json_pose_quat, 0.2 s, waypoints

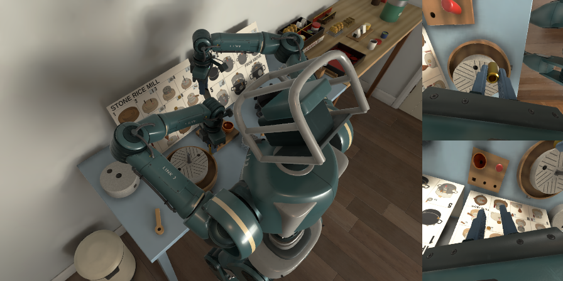R 508 -135 280, -2 0 -100, -50 86 1, 28. L 334 -14 176, 0 -1 -100, -97 26 0, 21. Base. Camera -101 420 1032, 43 -42 -80, -69 -72 1
{"right": {"position": [0.508, -0.135, 0.280], "rotation": [0.009, 0.261, -0.965, -0.001], "gripper": 0.028}, "left": {"position": [0.334, -0.014, 0.176], "rotation": [0.001, 0.610, -0.792, 0.003], "gripper": 0.021}, "base": [0.000, 0.000, 0.000]}

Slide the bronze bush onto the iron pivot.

{"left": {"position": [0.356, 0.019, 0.210], "rotation": [-0.004, 0.610, -0.792, -0.003], "gripper": 0.000}}
